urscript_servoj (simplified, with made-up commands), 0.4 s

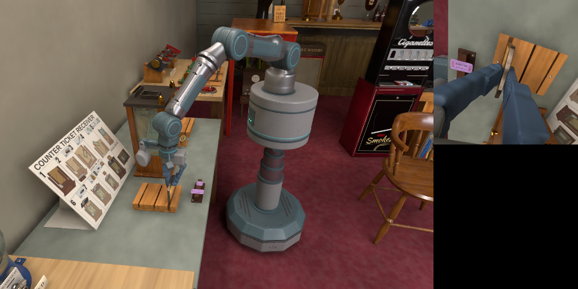R joints -43 71 61 -1 46 142, 552 485 96, 3 0 -100, 99 -14 3, 7. Torso joints 243. Base. Camera 432 1265 743, -6 -85 -52, -100 6 2
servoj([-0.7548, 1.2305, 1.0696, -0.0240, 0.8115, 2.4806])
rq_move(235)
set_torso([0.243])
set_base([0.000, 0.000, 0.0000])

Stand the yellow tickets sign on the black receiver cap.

servoj([-0.7079, 1.0784, 1.1233, 0.0290, 0.8976, 2.4234])
rq_move(254)
set_base([0.000, 0.000, -0.0002])
